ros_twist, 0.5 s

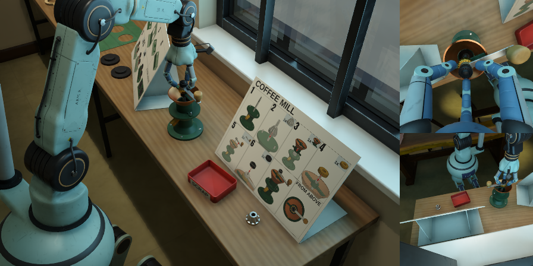R 461 40 207, 1 0 -100, -94 -34 -1, 41, tips 0 -30 146, 24 14 146, -24 14 146. Camera -315 -752 988, 54 50 -67, 68 -74 -1

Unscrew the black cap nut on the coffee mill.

twist: {linear: {x: 0.000, y: 0.000, z: 0.000}, angular: {x: 0.00, y: 0.00, z: 0.00}}
gripper: {position: 0.028}
thumb: {thumb_x: 0.000, thumb_y: 0.020, thumb_z: -0.001}
index: {index_x: -0.014, index_y: -0.008, index_z: -0.001}
middle: {middle_x: 0.017, middle_y: -0.010, middle_z: -0.001}
